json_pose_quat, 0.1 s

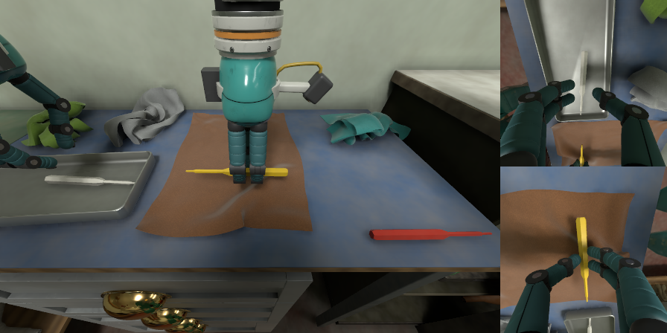R 385 2 868, 0 0 -100, -100 3 0, 8, tips 0 -12 145, 12 13 147, -12 13 146. L 390 279 898, 1 0 -100, 100 -5 1, 25, tips 0 22 146, 12 -21 146, -12 -21 146. Base. Head 0 43. Camera 191 0 1049, 73 0 -68, 0 -100 0
{"right": {"position": [0.385, 0.002, 0.868], "rotation": [0.002, 0.697, -0.718, 0.001], "gripper": 0.008, "thumb": [0.000, -0.012, 0.145], "index": [0.012, 0.013, 0.147], "middle": [-0.012, 0.013, 0.146]}, "left": {"position": [0.390, 0.279, 0.898], "rotation": [0.005, 0.725, 0.689, 0.004], "gripper": 0.025, "thumb": [0.000, 0.022, 0.146], "index": [0.012, -0.021, 0.146], "middle": [-0.012, -0.021, 0.146]}, "base": [0.000, 0.000, 0.000], "head": [-0.001, 0.749]}

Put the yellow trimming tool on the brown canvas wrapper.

{"right": {"position": [0.385, 0.007, 0.867], "rotation": [-0.002, 0.708, -0.706, 0.003], "gripper": 0.000, "thumb": [0.000, -0.003, 0.141], "index": [0.012, 0.005, 0.144], "middle": [-0.012, 0.006, 0.144]}, "left": {"position": [0.393, 0.282, 0.898], "rotation": [0.005, 0.725, 0.688, 0.005]}}
